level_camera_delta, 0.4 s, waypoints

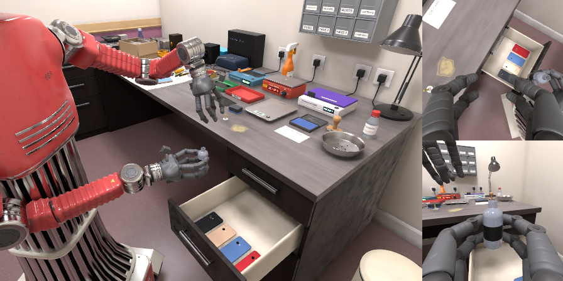R -28 525 724, 92 -1 40, 40 0 -92, 25, tips 18 -19 146, 18 21 146, -18 20 145, -18 -20 145. L 10 421 863, 33 93 -15, -39 -1 -92, 52, tips 18 34 147, 18 -34 147, -18 -34 147, -18 34 147. Camera 874, 0 52 85, 100 0 0

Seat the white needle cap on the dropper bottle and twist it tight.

R499499500500500500485t500529485i500458475m500459476r500540477 L517515595507488518500t500500500i500500500m500500500r500500500
